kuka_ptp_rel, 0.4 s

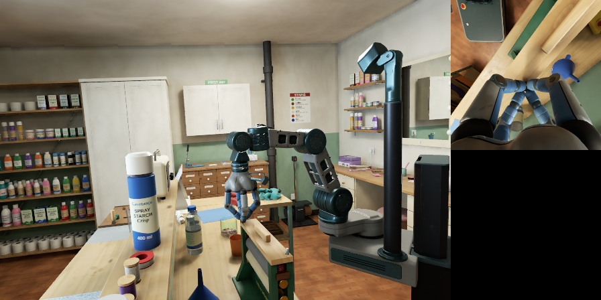R joints -58 -4 16 76 4 88 11, 338 486 243, 0 0 -100, 69 73 0, 5, tips 0 -13 154, 16 0 155, 0 12 153, -15 0 155. Torso joints 587. Base. Camera -196 1175 564, 65 -75 -10, -76 -65 -6

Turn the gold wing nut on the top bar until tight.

PTP_REL {A1 0.22, A2 -0.23, A3 -0.02, A4 0.03, A5 -0.36, A6 -0.01, A7 -1.21}
GRIP(20.0)
SET_thumb({thumb_x 0.0, thumb_y -9.4, thumb_z 2.1})
SET_index({index_x 13.9, index_y 0.0, index_z 3.6})
SET_middle({middle_x 0.0, middle_y 13.5, middle_z 3.2})
SET_ring({ring_x -13.8, ring_y 0.0, ring_z 3.6})
